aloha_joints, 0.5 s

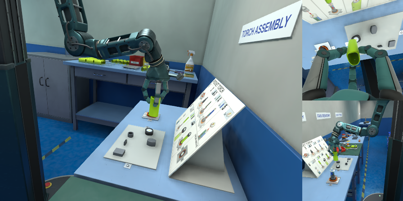R joints 33 9 97 30 -79 131, 439 -169 147, 0 0 -100, -96 -29 0, 30, tips 0 -23 151, 21 12 152, -19 11 152. Torso joints 838. Base. Camera 197 -768 361, 34 89 -31, 94 -32 11
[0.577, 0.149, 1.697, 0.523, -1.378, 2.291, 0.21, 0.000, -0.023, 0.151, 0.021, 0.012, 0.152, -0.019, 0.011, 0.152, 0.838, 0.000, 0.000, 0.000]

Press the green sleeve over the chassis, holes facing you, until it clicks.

[0.215, 0.136, 1.812, 0.328, -1.332, 2.619, 0.11, 0.000, -0.015, 0.148, 0.009, 0.005, 0.146, -0.008, 0.005, 0.146, 0.838, 0.000, 0.000, 0.000]
